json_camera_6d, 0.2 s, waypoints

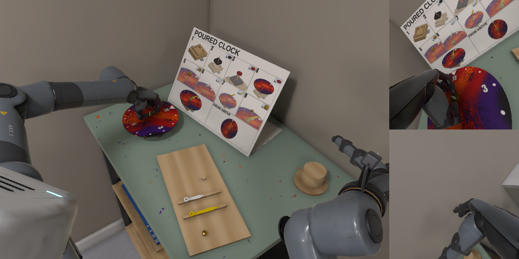R 324 34 591, 6 -55 83, 98 20 7, 96, tips 17 -13 122, 29 106 123, 6 107 125, -18 107 121. L -161 -51 1135, 0 73 68, -64 52 -56, 9, tips 16 -28 107, 25 -63 109, 6 -44 65, -13 -41 58. Camera 783, -1 -73 -68
{"right": {"position": [0.324, 0.034, 0.591], "rotation": [0.207, -0.810, -0.549, 0.977, 0.204, 0.068], "gripper": 0.096, "thumb": [0.017, -0.013, 0.122], "index": [0.029, 0.106, 0.123], "middle": [0.006, 0.107, 0.125], "ring": [-0.018, 0.107, 0.121]}, "left": {"position": [-0.161, -0.051, 1.135], "rotation": [0.765, 0.436, -0.473, -0.644, 0.520, -0.561], "gripper": 0.009, "thumb": [0.016, -0.028, 0.107], "index": [0.025, -0.063, 0.109], "middle": [0.006, -0.044, 0.065], "ring": [-0.013, -0.041, 0.058]}}

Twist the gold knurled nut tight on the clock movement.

{"right": {"position": [0.323, 0.034, 0.591], "rotation": [0.207, -0.809, -0.550, 0.977, 0.199, 0.076], "gripper": 0.096, "thumb": [0.017, -0.013, 0.122], "index": [0.029, 0.106, 0.124], "middle": [0.006, 0.107, 0.125], "ring": [-0.018, 0.107, 0.121]}, "left": {"position": [-0.159, -0.052, 1.136], "rotation": [0.573, 0.558, -0.601, -0.820, 0.391, -0.419], "gripper": 0.000, "thumb": [0.018, -0.038, 0.104], "index": [0.024, -0.052, 0.104], "middle": [0.006, -0.045, 0.063], "ring": [-0.013, -0.041, 0.058]}}
